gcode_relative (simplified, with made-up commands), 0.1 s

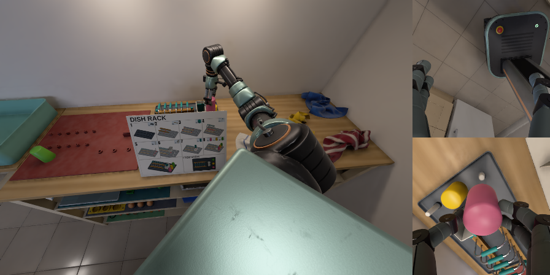R 500 -587 1040, 1 0 -100, -27 96 -1, 43, tips 0 -30 145, 12 30 146, -12 30 147. L 145 259 788, -5 -4 -100, -16 -99 4, 126, tips 0 75 145, 12 -74 147, -12 -74 147. Base. Head -50 51. Camera 100 -60 1522, 40 -48 -78, -77 -64 0

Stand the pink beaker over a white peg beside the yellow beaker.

T1 G91 G1 X0.0 Y-0.2 Z-1.3 A0.0 B0.0 C0.0 S27.7
